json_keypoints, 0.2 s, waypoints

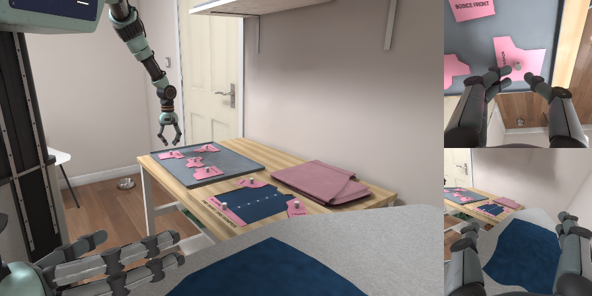R 427 -308 255, 42 90 -7, 87 -39 29, 126, tips 0 -75 146, 12 74 147, -12 74 147. L 27 673 72, 0 0 -100, -79 -61 0, 20, tips 0 19 146, 12 -18 147, -12 -18 146. Base. Camera 606 -556 457, -24 92 -30, 97 25 -1
{"right": {"points": [375.7, -416.5, 263.2, 362.6, -279.8, 233.5, 490.4, -336.4, 276.1], "thumb": [0.0, -74.9, 145.6], "index": [11.5, 73.6, 146.7], "middle": [-11.5, 73.6, 146.7]}, "left": {"points": [26.7, 672.2, 192.5, 11.2, 660.4, 72.4, 42.7, 684.6, 72.6], "thumb": [0.0, 18.6, 145.8], "index": [11.5, -18.1, 146.9], "middle": [-11.5, -18.2, 146.3]}, "base": [0.0, 0.0, 0.000]}

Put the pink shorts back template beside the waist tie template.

{"right": {"points": [375.8, -416.5, 263.1, 362.7, -279.8, 233.5, 490.5, -336.4, 276.0]}, "left": {"points": [27.5, 671.5, 192.7, 11.9, 659.6, 72.6, 43.7, 684.0, 72.7], "thumb": [0.0, 18.8, 145.8], "index": [11.5, -18.2, 146.8], "middle": [-11.5, -18.3, 146.2]}}
